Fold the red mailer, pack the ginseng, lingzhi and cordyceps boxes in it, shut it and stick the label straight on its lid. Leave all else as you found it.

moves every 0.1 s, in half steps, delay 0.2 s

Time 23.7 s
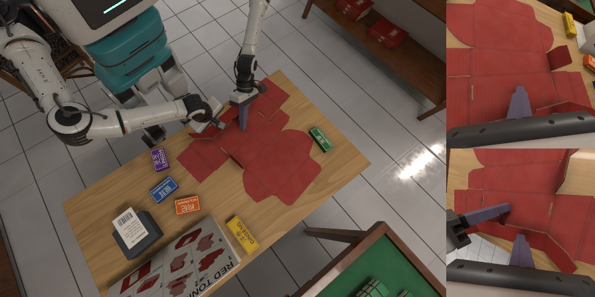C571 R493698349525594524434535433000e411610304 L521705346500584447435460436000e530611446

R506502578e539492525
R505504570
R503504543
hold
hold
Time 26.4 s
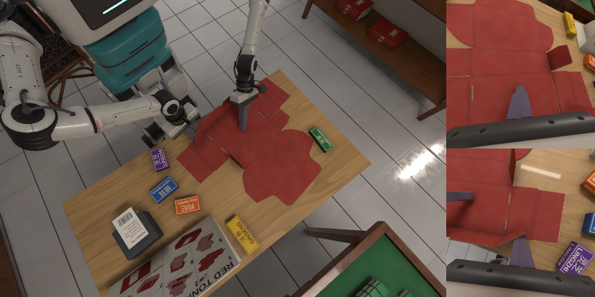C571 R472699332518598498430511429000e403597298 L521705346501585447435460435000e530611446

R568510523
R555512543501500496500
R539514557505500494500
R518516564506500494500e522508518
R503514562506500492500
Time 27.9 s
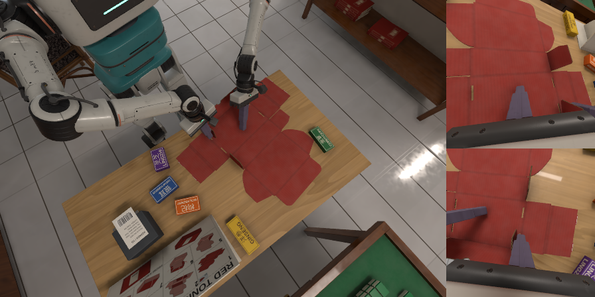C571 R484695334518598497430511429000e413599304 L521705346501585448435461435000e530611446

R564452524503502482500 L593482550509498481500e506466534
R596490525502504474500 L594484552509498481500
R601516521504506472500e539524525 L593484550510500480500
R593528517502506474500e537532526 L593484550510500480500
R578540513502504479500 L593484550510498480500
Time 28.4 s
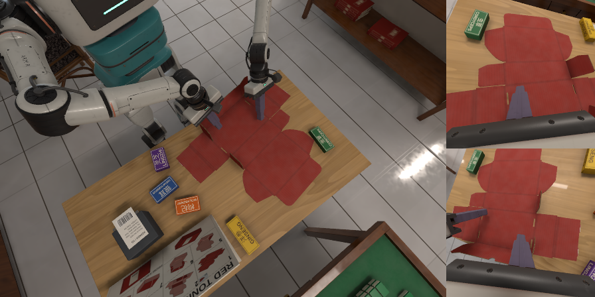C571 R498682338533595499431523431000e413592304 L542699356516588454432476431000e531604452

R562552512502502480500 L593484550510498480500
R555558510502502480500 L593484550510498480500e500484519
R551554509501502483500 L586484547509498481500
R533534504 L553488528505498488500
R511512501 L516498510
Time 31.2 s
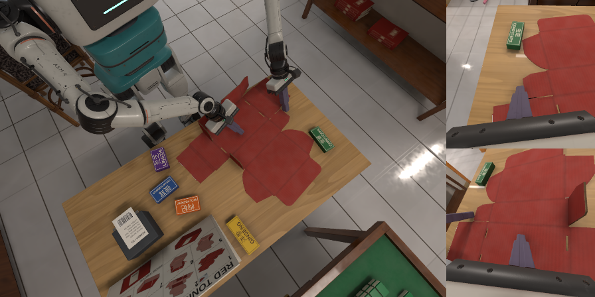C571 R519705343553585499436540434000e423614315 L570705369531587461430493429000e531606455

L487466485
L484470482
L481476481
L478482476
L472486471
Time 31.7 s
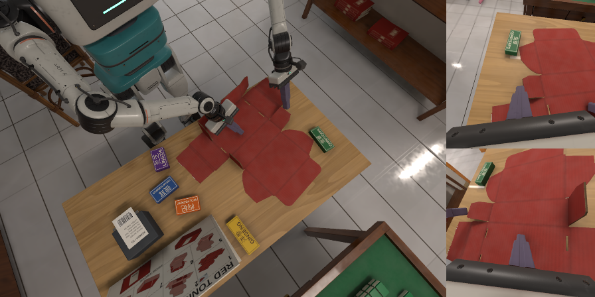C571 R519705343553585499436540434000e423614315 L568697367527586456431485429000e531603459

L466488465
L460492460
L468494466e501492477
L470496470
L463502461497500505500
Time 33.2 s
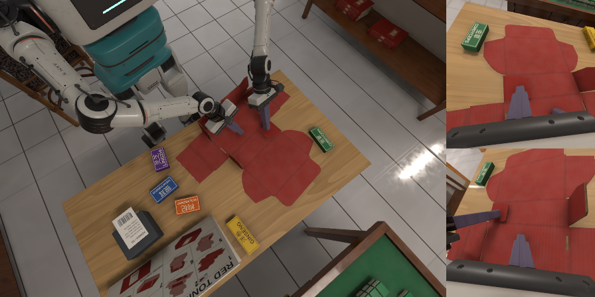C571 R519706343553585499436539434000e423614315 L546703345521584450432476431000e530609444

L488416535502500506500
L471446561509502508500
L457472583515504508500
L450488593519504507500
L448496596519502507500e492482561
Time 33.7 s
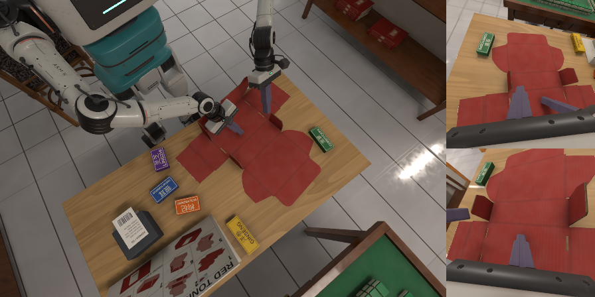C571 R519706343553585499436540434000e423614314 L540682359516587454432476431000e531596460

L449502598519502507500
L449506598519504507500
L448514596519504507500
L448520596519504507500
L450530593519504507500
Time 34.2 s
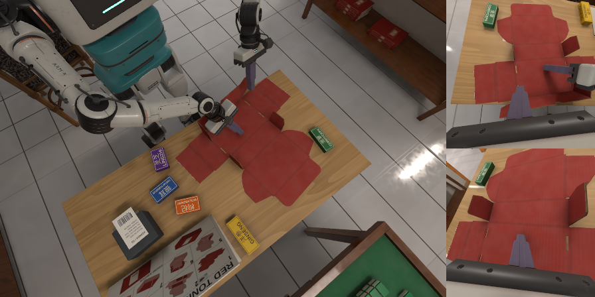C571 R519705343553585499436540434000e423614315 L527681382511594467431483430000e528594474

L455542585518502505500
L474568552512502505500e501514502
L493586517e509514476
L500560500
L502520499
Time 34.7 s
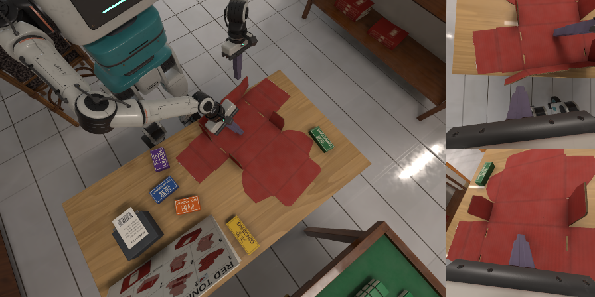C571 R519705343553585499436540434000e423614314 L516697402506598479430489430000e526598482

hold
hold
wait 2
L501502497
L503502497
hold
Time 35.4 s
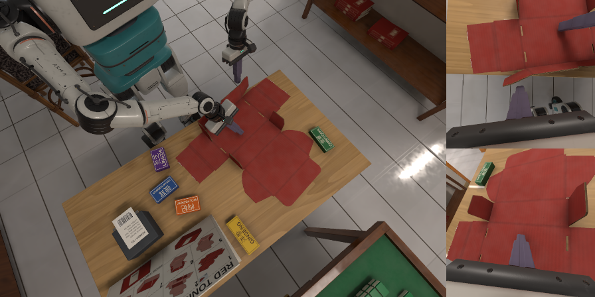C571 R519705343553585499436540434000e423614314 L516699402505598479430489430000e526599481

hold
hold
L505512494499498498500
L512520490e502516493
L536510489
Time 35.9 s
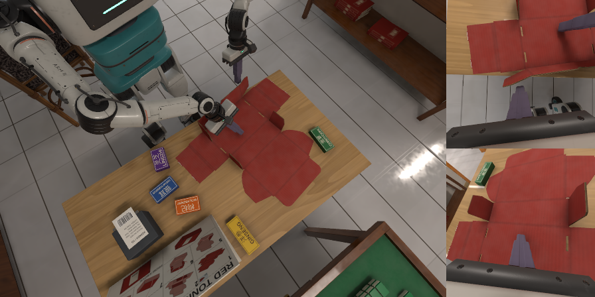C571 R519705343553585499436540434000e423614314 L516700401506598479430489429000e526599480

L560492485
L564486470
L551488455
L533492439
L518496429
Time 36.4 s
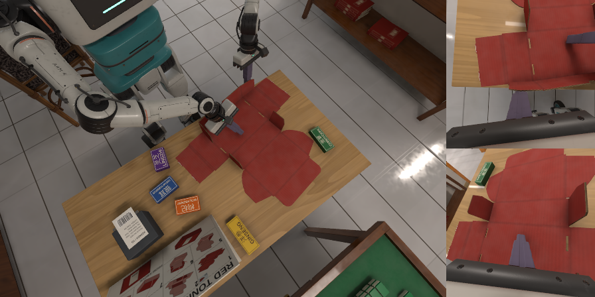C571 R519705343553585499436540434000e423614314 L529699395506598479430489429000e528600476

L496502428
L475506434e510502430
Re504504505 L457512449496500501500e506504446
L444514461493500504500
L434522483494500506500
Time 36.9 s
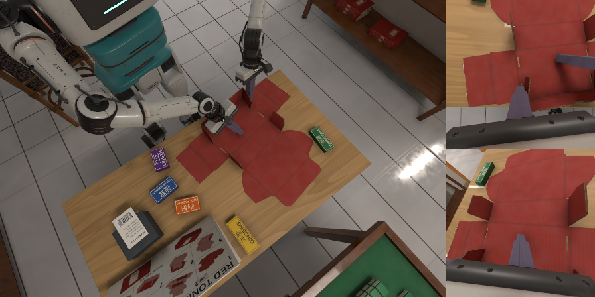C571 R519705343553585499436540434000e422614314 L528699378506598479430490429000e531600461

L435528501494500508500
L460522506
L489506504
L521496500504500499500
L549488497507500496500
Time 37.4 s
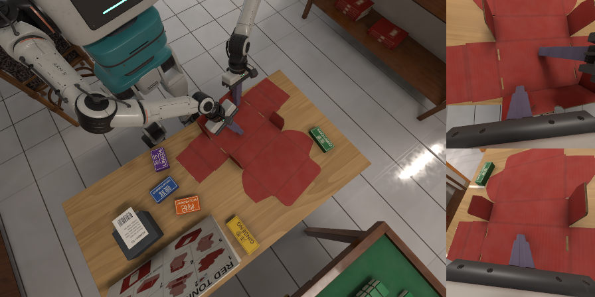C571 R519705343553585499436540434000e423614315 L514703375502597474431483430000e531604457

L563484506506500494500
L559482521506502494500
L543460537e499470542
L524432543
L506416525497498499500
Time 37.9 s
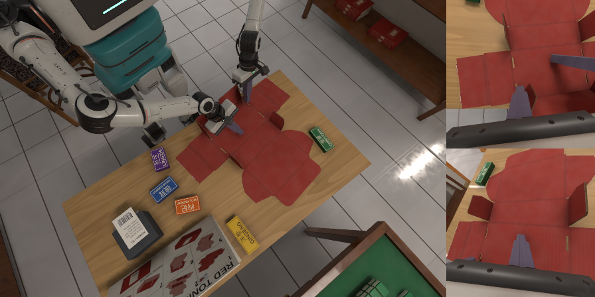C571 R519706343553585499436540434000e423614315 L527698378506598479430489430000e531601459

L503418495497498497500
L529448459491498492500
L558480432486498488500
L572496423483498484500e506500465
L574496422481498485500e505500461
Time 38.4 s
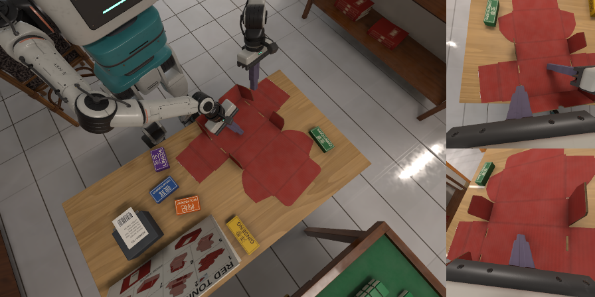C571 R519705343553585499436540434000e423614315 L533679377512596473430489429000e530594468

L576494420481496485500
L576496422481496485500
L574504422483498484500
L571516425485498486500
L565536432489498491500e497528438
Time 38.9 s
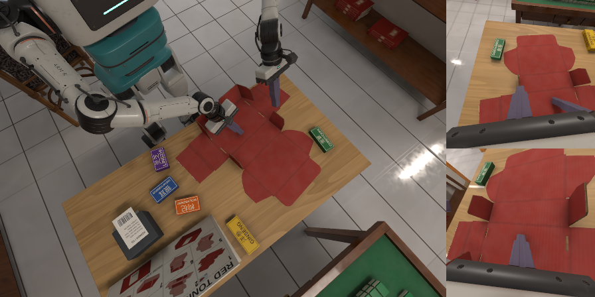C571 R519705343553585499436540434000e423614314 L553678356525587459431487429000e531595457

L555550443e493526437
L534536466e494518460
L511514488e498510486
hold
hold
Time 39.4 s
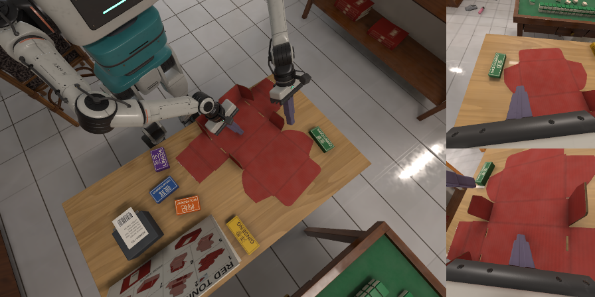C571 R519706343553585499436540434000e423613315 L567686343530583454430486430000e531601442

hold
hold
L503504501
hold
L502504499
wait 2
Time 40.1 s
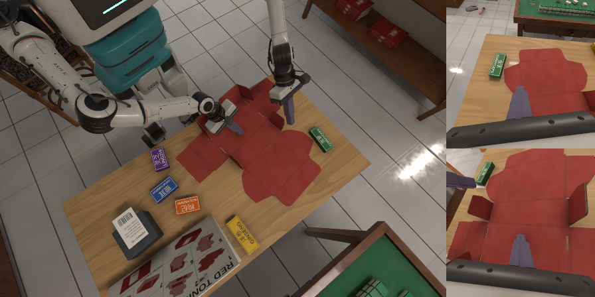C571 R519705343553585499436540434000e423614315 L567686343531583454430486429000e531602442

L500526500
L499544503
L491540511
L484520516
L484502516
L483496518
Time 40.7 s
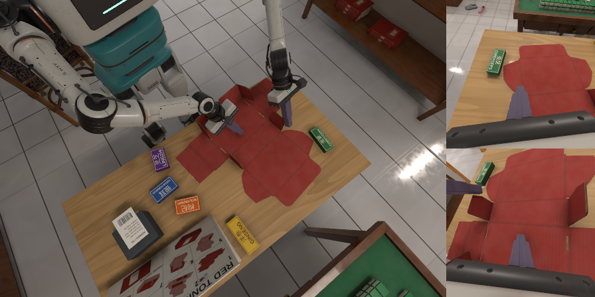C571 R519706343553585499436540434000e423614315 L566692344531583454430486429000e530605442

L480492523504502501500
L475488527
L470486530504500501500
L465492536504500501500
L462500539504500501500e502484533
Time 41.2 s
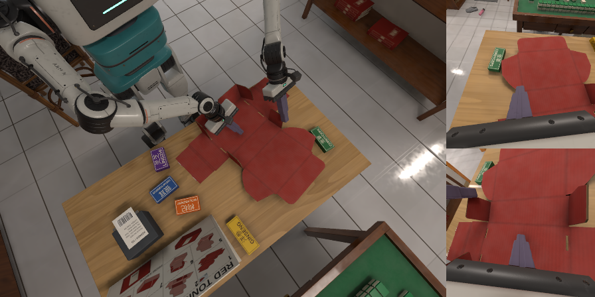C571 R518705343553585499436540434000e423614314 L561688348532582453430487430000e531603448

L461506542507500502500e501486529
L459516544
L461524544508500504500
L464532540508500504500
L467536535509498503500
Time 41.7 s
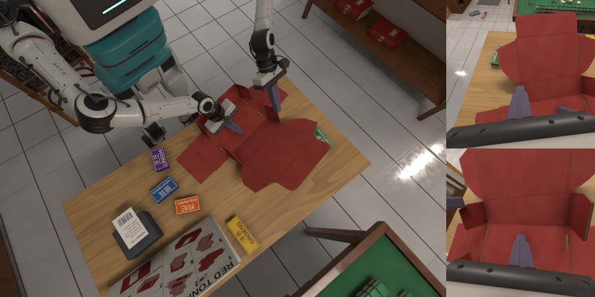C571 R518706343553585500436540434000e423614315 L553683356534581453429489430000e531599457

L472542532
L475546529508500504500
L483548526
R499518498 L491548519
R504498499 L499542511
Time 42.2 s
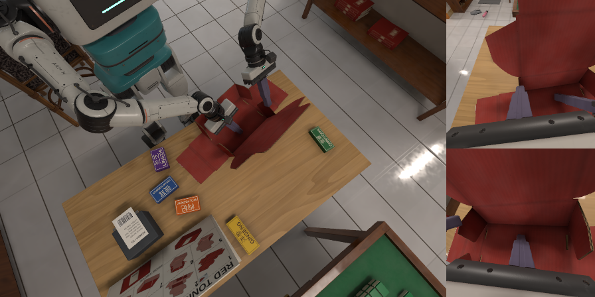C571 R518705343553585499436540434000e423614315 L545684363535582455430491430000e531601462

R506474500
R500444508 L511534501504498501500
R492428513e490448480
R491452511e497464490
R499486504
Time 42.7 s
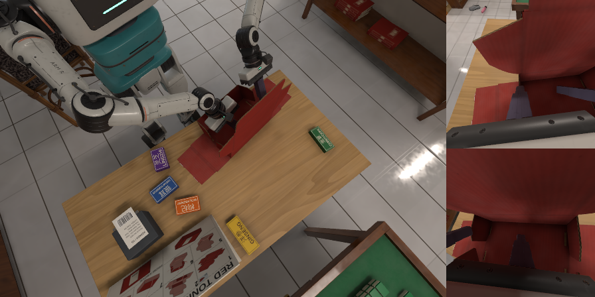C571 R518699344552585499435539434000e423610313 L543689365534583456430492429000e531602463

hold
hold
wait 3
R502504499
hold
hold
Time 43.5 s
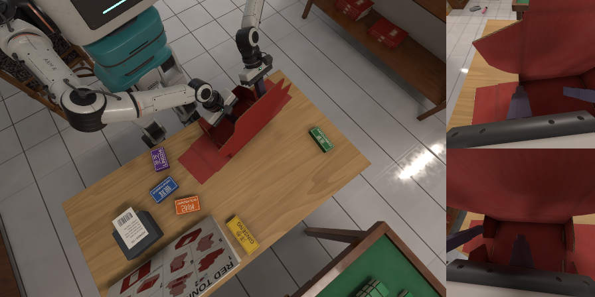C571 R517693345552585499435539434000e422605312 L543689365534583456430492429000e531602462

R502502499
hold
R495496497492502500536
R482486497477504499500
R475478495468506498500
R473478494464506499500
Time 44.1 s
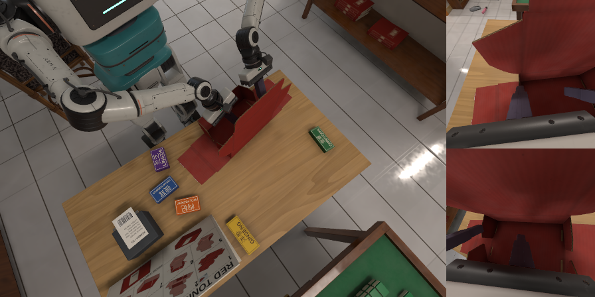C571 R515691345553585491435534432010e423603313 L543689365534583456430492429000e531602462

R475476493464506499500
R474474496464506499500
R473472494464506499500
R471474494462506499500e531482539
R460480479468506499500e518476524
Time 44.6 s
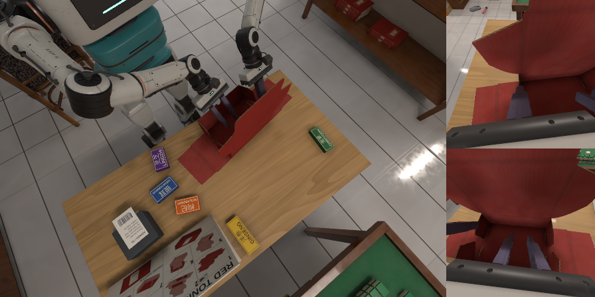C571 R507684344554575461431512428036e429598319 L543689365534583456430492429000e531602462

R443488451481504500500 Le501500496
R441502431492502500500
R452522433
R472540452
R495552472
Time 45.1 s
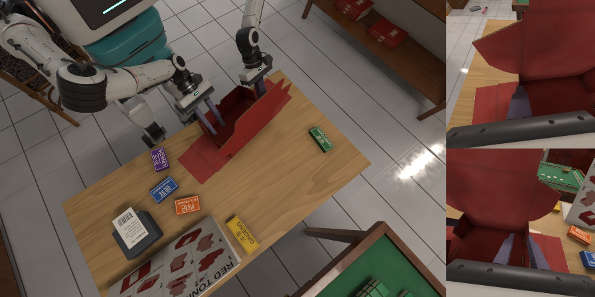C571 R495681332553566448430501429036e427593317 L543689365534583456430492429000e531602462

R509558482
R513560488
R512546492
R507522496
hold
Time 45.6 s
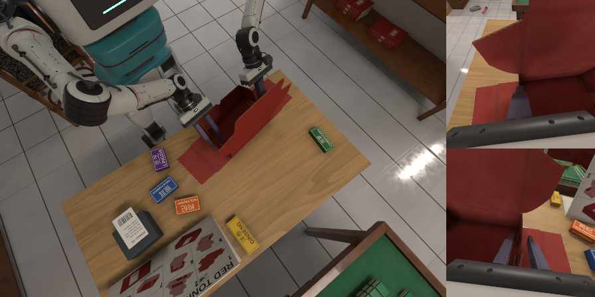C571 R494695326553567448429500429036e424602314 L543689365534583456430492429000e531602462

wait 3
R502502499500500500497
hold
R500502500
hold
hold
R502502499501500502497
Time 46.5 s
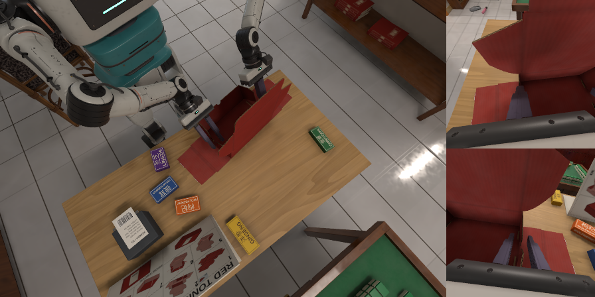C571 R495697326553567448429500429033e425604314 L543689365534583456430492429000e531602462

hold
R502500499500500500497
hold
R501502497500500500497
hold
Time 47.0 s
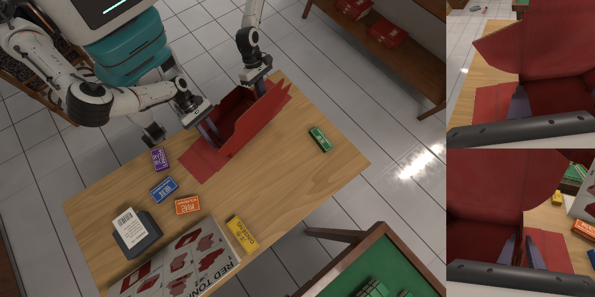C571 R495697326553567448429500429027e425604314 L543689365534583456430492429000e531602462

R502502499500500500497
hold
R502502499500500500497
hold
R502502499500500500497
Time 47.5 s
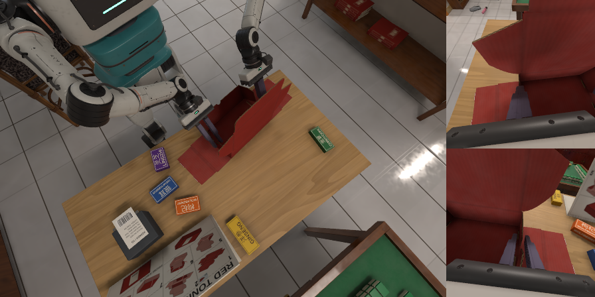C571 R495697325553567448429500429018e425604314 L543689365534583456430492429000e531602462

hold
R500502500501500502497
hold
R502500499500500500497
Re503492501
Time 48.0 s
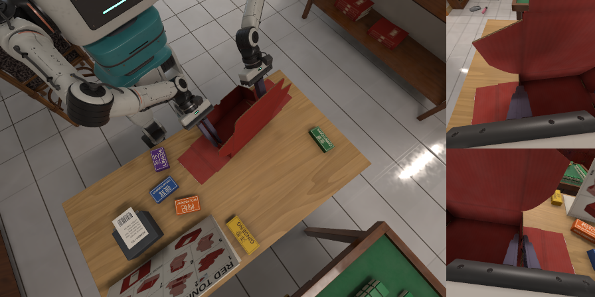C571 R495697325553567448429500429012e425604314 L543689365534583456430492429000e531602462

R502502499500500500497
hold
hold
L501514502
R503502501500500500497 L497512497
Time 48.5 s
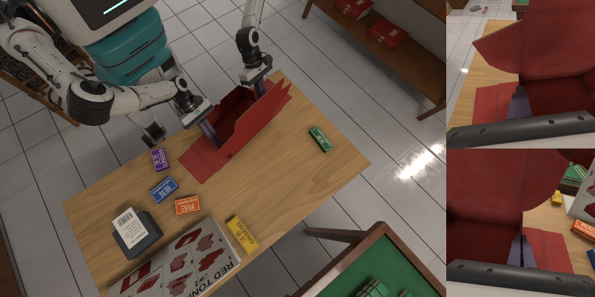C571 R495697325553567447429500429003e425603315 L543689365534583456430492429000e531602462

L491510490
R503502501 L486504488
R502502499500500500506 L484494490
L480472510
L473450536e497476543
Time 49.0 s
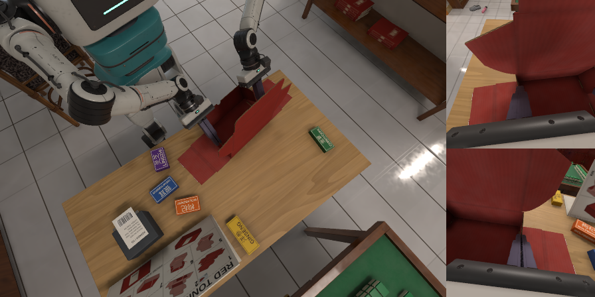C571 R495697326553567447429500429002e425603315 L541689363534584457430492429000e531602460

Re500500500 L462460560e492478561
L455482571e488494569
L456506568e486508563
L465522555499500503500e487508544
R501508497503500503500 L484526524e494506514
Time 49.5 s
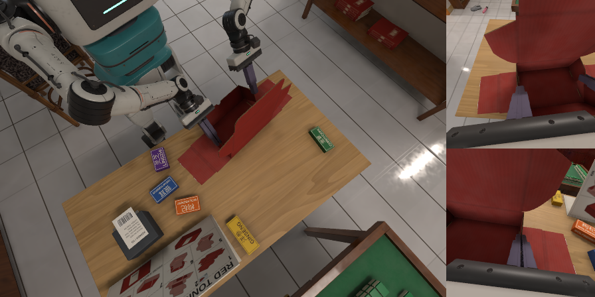C571 R495697326553567447429500429003e425603315 L531680376534583457430492429000e529599472

R503516497506500506500 L506524494e502508487
R503526495509500510500 L518522478
R505534494510500512506 L523528472503500501500
R505534494510500512500 L523536474
R503532495509500510500 L518540478
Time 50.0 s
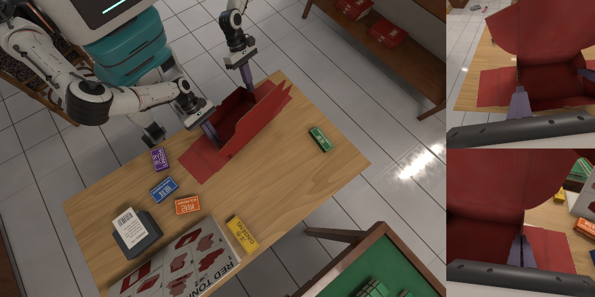C571 R496700325549572451429500429003e425603314 L530685377534583455430491429000e528601474

R503526497506498506500 L510536491
R502520499 L503532501
R500514500
L496524508
hold
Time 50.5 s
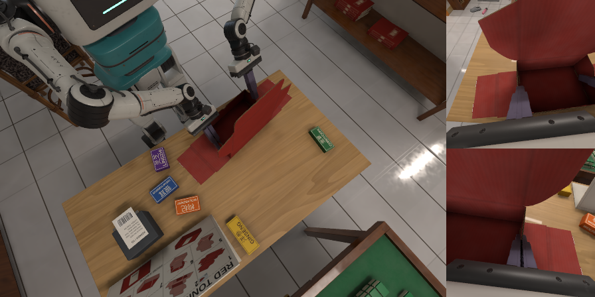C571 R497704324546577455429500429003e424605314 L534688373535582455430491430000e529602470

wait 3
R500512500500500500490 L496516508
L496508508
R500506500 L496494508
R501502497 L502480506
L524466511500502506500
L546466527500502513500
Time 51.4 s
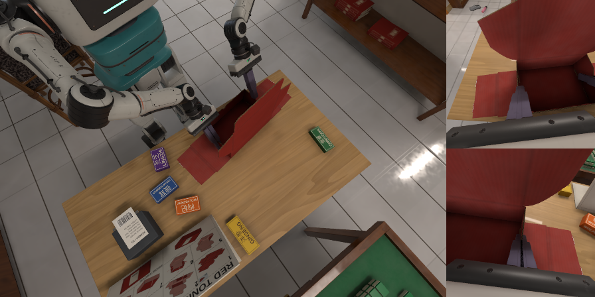C571 R497704324546576455430500429003e424605314 L533688375534583456430491429000e529602471

L565486540498502520500
L577506545496504522500
Re500500500 L582514548495504523500e483492541
L583516550495504523500
L583514550495504523500
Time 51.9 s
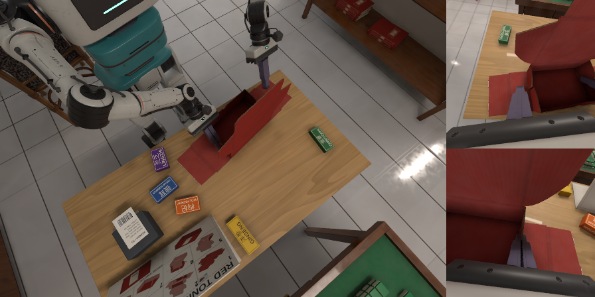C571 R497704324546576455430500429002e424605314 L546682383522586454430481431000e525598484

L581514550496504522500
L580514548496504522500
L574512544496504520500
L546506526495502512500
hold
